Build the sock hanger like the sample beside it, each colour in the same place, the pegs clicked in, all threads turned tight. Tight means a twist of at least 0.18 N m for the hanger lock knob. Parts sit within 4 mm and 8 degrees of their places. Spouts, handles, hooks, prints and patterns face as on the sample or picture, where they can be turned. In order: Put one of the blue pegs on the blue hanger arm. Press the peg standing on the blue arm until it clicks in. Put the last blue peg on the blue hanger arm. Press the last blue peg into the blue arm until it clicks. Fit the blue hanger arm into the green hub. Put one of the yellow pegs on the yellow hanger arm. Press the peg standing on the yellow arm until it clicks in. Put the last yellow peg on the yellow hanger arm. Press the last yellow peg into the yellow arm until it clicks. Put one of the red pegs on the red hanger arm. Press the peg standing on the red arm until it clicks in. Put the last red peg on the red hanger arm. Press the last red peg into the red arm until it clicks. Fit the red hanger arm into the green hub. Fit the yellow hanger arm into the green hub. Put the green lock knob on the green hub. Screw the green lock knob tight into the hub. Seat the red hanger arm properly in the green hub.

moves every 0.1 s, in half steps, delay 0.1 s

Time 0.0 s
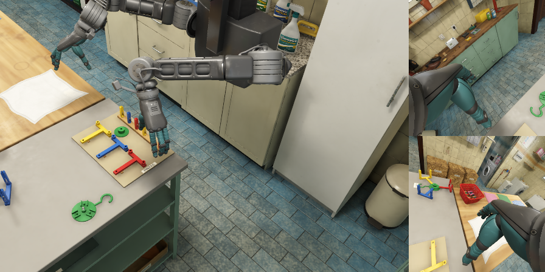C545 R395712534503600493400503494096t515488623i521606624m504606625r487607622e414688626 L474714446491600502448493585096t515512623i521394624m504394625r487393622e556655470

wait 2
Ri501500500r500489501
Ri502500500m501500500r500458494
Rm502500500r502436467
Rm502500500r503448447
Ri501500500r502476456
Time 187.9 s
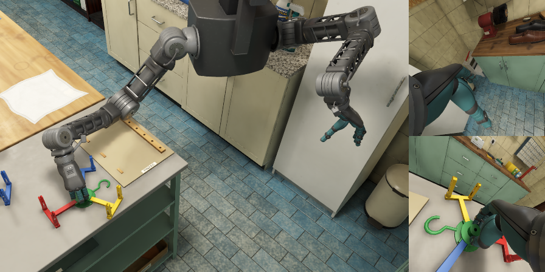C545 R413779439500600499530500405027t515525624i524566625m506568625r490540566e444762538 L629711455493600493400493497096t515512623i521394624m504394625r487393622e649652538

R512540513504612500500i500509502m501507502e579550520
R513540510504612500500i500511502e582540499
R515540509504612500500i501512502e583530481
R514538507503612501500t502489501i501513502m501507502
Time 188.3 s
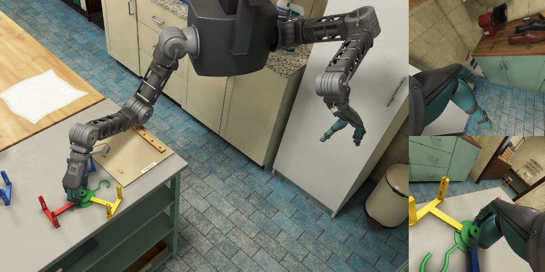C545 R412779440500600499460499408029t513523624i523564624m506570625r490540566e455768538 L628711455493600493400493497096t515512623i521394624m504394625r487393622e649652538

R514538507503612501500t504489501i502514502
R513538506503612501500i502515502m500506503e574494433
R512536504503612501500t505492501i502515502e568480423
R514536503504610500500t505495501i502512502m500505502e549464420
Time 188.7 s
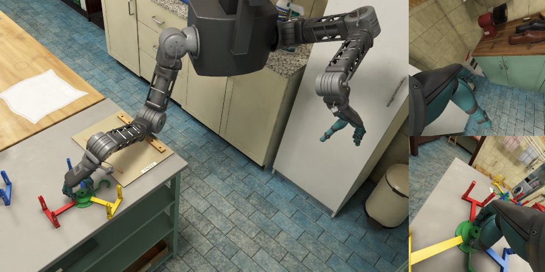C545 R412779440500600499406500466035t513519625i523567625m507571625r490540566e469769526 L629711455493600493400493497096t515512623i521394624m504394625r487393622e649652538

R512534502504610500500t503507499i501502500m500499500r500500499e531452416
R510534503503612501500t503514497i500496499m500494498r500500497e529438411
R510532503503594501500t505521495i500492498m500491497e532434418
R512530502503552501500t507526494i499489498m500489497r500500497e522458454
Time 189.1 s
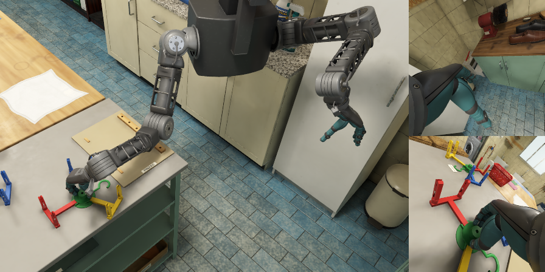C545 R411780440500600498411501546036t510520624i523569625m506572625r490540565e477758507 L629711455493600493400493497096t515512623i521394624m504394625r487393622e649652538

Rt508525494i499486498m500493498r500500497
Rt507516496i499488498
Rt506511498i499493499m500496499r500500497
R507522506t503506499i500496500m500498500r500500499
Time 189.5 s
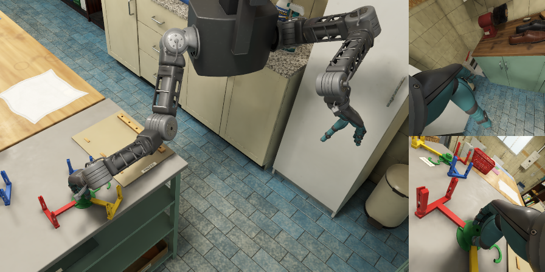C545 R412780439499600499424500565023t510528623i524566624m506567624r490541561e479752500 L629711455493600493400493497096t515512623i521394624m504394625r487393622e649652538

R504502505t501501500i500499500m500499500r500500501
R502488504503484497500t500498500i500502500m500502500
R499490503500442496500t499497500i500504500m500503500
R496498502498406496500
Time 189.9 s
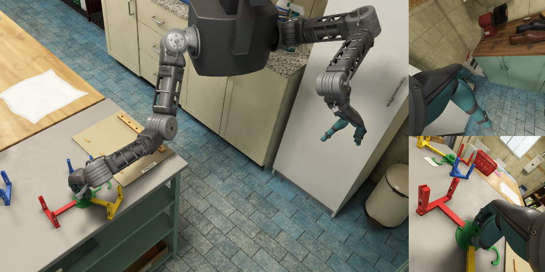C545 R412778440500600500418500557027t511526623i524567625m506568624r490540562e479752501 L629711456493600493400493497096t515512623i521394624m504394625r487393622e649652538

R500504504497392499500i500502500
R498502505497392499500e473560589
R497500503498392496500t501499500i500501500m500501500r500500502e444548590
R494500502498390496500t503497501i500502501m500502501r500500503
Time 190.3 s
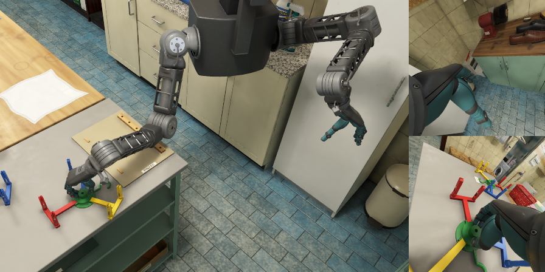C545 R413778440500600500402500481031t510525623i524570625m506570624r490541562e478765517 L629711455493600493400493497096t515512623i521394624m504394625r487393622e649652538

R496500502498388496500t504497501m500503501r500500503
R498500501497390497500t503497501i500502500r500500502
R497498499496390495500
R496500500498390494500i500501500r500500501
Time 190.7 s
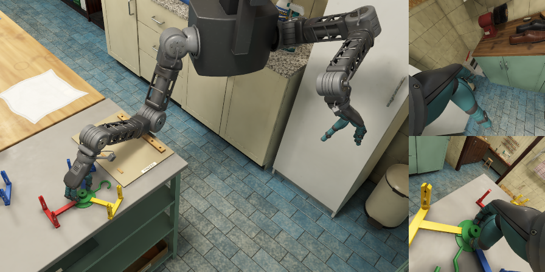C545 R413778440500600500447500415036t514522624i524572625m506573625r490540565e466770531 L629711455493600493400493497096t515512623i521394624m504394625r487393622e649652538

R497500499498390496500t501499500
R500500500498390496500
R500500500498390494500
R499500498498390494500
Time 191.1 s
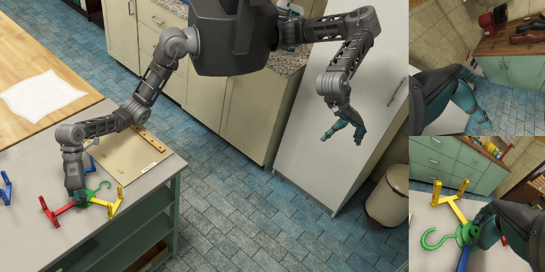C545 R413778440499600501535501406038t515521624i524573626m506573625r490540566e446761532 L629711456493600493400493497096t515512623i521394624m504394625r487393622e649652538

R499500498498390494500
R497500499498406496500t500504500i500494500m500495500
R498502501499448498500
Rt500504500m500495500
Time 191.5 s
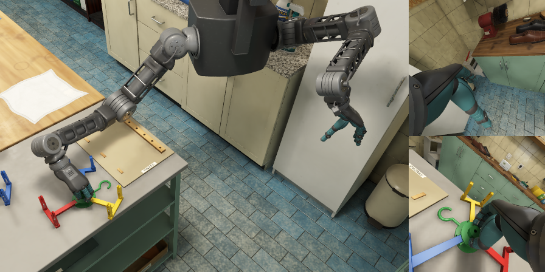C545 R413778439500600500583500444034t515522624i524570626m506571625r490540566e437750525 L629711455493600493400493497096t515512623i521394624m504394625r487393622e649652538

Rt500504500
R500502500t500506499i499496499m500497499
Rt501516496i499491498m500492497r500500497
Rt502518495i499489497m499491497
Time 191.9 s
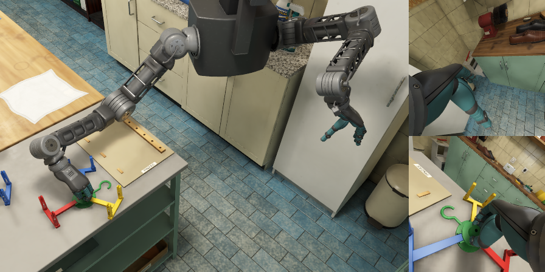C545 R413779439500600500584500446025t515527624i524567625m506567625r490540566e436749523 L629711455493600493400493497096t515512623i521394624m504394625r487393622e649652538

Rr500500497
Rt502514497i499491498m500494498r500500497
R498500501500498500500t501510498i499494499m500496499
R496502502500494500500t501507498i499495499m500497499r500500497
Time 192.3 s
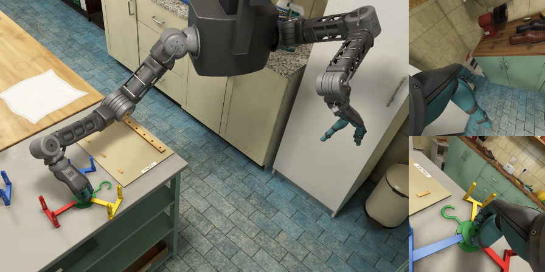C545 R413779439500600500584500446023t515528624i524565625m506565624r490541562e436749523 L629711455493600493400493497096t515512623i521394624m504394625r487393622e649652538

R497502503500492500500t500505499i499496499m500498500r500501497
Rt500503499i499497499m500499500
Rt500502500
Rt500501500m501500500r500500501
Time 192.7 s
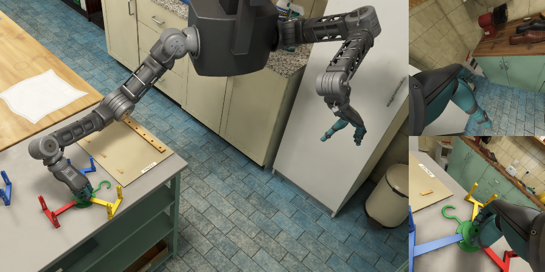C545 R413779440500600500586500449024t515527624i524566625m506565625r490541558e435748523 L629711455493600493400493497096t515512623i521394624m504394625r487393622e649652538

Rt500501500i500498500r500500502
Rt500501500r500500503
hold
R500502500500498500500t500501500r500499502
Ri499499499m499500500r500499502
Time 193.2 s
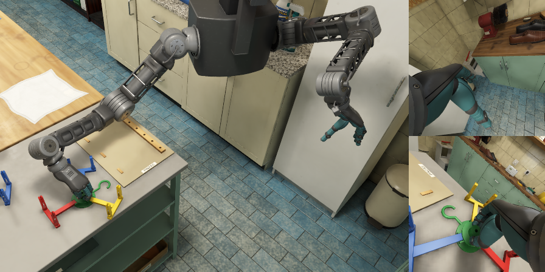C545 R413779440500600500587500450025t515525624i524566626m507566625r490541562e435748523 L629711455493600493400493497096t515512623i521394624m504394625r487393622e649652538

R500502500500498500500t500501500
Rr500500502
hold
Rt501504499i500497500m500499500r500501500
R501506502r500500498
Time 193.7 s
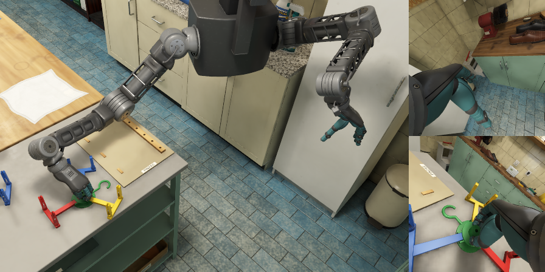C545 R413779440500600500587500451026t515525624i524566625m506566625r490541564e435748523 L629711455493600493400493497096t515512623i521394624m504394625r487393622e649652538

R504516505
R507528508r500500498
R508540514t500503500
R509548516502506499500t500504500m500499500
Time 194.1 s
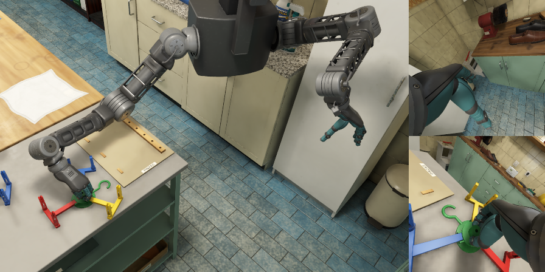C545 R413779440500600499587500451025t515525624i524565625m506565625r490541562e436748523 L629711455493600493400493497096t515512623i521394624m504394625r487393622e649652538

R509550518504518500500t500505499i499497499m500498499r500500499
R511550517504530500500t501507499i499496499m500497499r500501498
R511550517506534500500t501508499i499495499
R511552517506534498500t502512498i499494499m500495499r500501498e529538525
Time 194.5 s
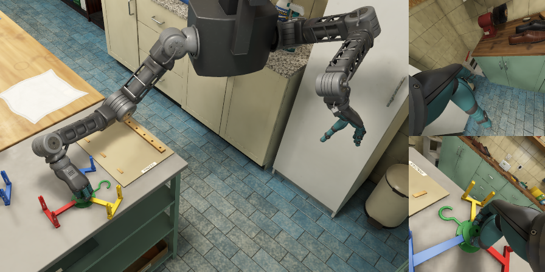C545 R413779440499600498578500438025t514526624i524565625m506565625r490542560e437752527 L629711455493599493400493497096t515512623i521394624m504394625r487393622e649652538

R511552517504534498500t503518496i499491498m500492497r500501498
R514552518504536498500r500501497
R514554518504536498500t503516496
R514554518506534498500t503514497i499492499m500494498
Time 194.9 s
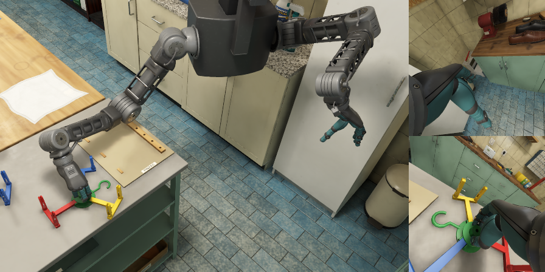C545 R413779440499600498560499420023t513527623i524565625m506565625r490543557e441757531 L628711455493599493400493497096t515512623i521394624m504394625r487393622e649652538

R514554518506534498500t503513497i499493499m500495498
R515554520506536498500t504512498
R516554519504536498500t504511498i499495499m500496499
R514554518506536500500t505509499m500496499
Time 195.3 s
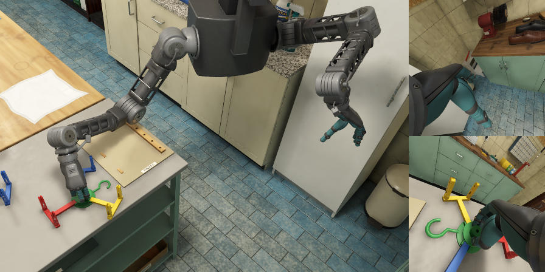C545 R413779440499600498538498407023t510527623i524564624m506565624r490543556e446762534 L628711455493599493400493497096t515512623i521394624m504394625r487393622e649652538

R513552516506536500500i499496500r500500499
R511552517506538498500t507508499m500496499
R512552519506538498500i499498500
R512552519506538498500t508507500e544524512
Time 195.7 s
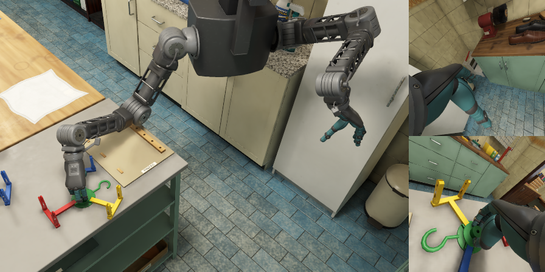C545 R414779440499600497512498401023t507526623i525562624m507566624r490543556e450766537 L629711455493599493400493497096t515512623i521394624m504394625r487393622e649652538

R514552518507540497500t509506500m499497500r500500501
R513552516507540497500t510506500
R514552518507540497500t511507500m499496500
R514552518506540498500
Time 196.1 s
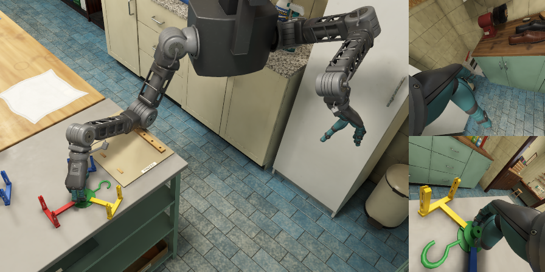C545 R414779440499600497485497401022t503527622i524561624m506566624r490543556e457769537 L629711455493599493400493497096t515512623i521394624m504394625r487393622e649652538

R516552517507540497500m500496500
R518552517507538495500
R518552517507540495500r500500499
R516552517507540495500t514506501
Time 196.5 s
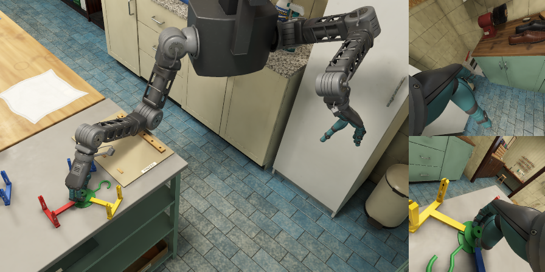C545 R414779440498600497455496411021t501528622i524560623m507566624r490543556e465771536 L628711455493599493400493497096t515512623i521394624m504394625r487393622e649652538

R517552515507540495500t514504501i499501501m499497500r500499500
R517552515507534495500t514503501i499502501r500500501
R515552516507520495500t514502502m499498501r500499502
Rt514504502r500499503
